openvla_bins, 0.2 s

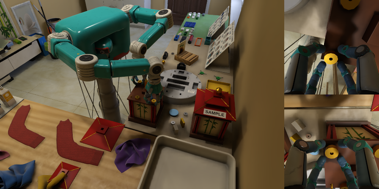R 61 32 978, 3 75 66, -41 -60 69, 35, tips 0 -24 123, 25 0 123, 0 24 123, -25 0 123. L -13 -77 1106, 3 75 66, 61 51 -61, 36, tips 0 24 123, 24 0 124, 0 -25 123, -25 0 123. Base. Camera 872, -2 -75 -66

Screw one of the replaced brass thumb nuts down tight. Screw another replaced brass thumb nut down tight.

128 128 128 126 62 70 71 128 128 128 128 128 128 128 128 128 128 128 128 128 128 128 126 62 70 72 128 128 128 128 128 128 128 128 128 128 128 128 128 128 128
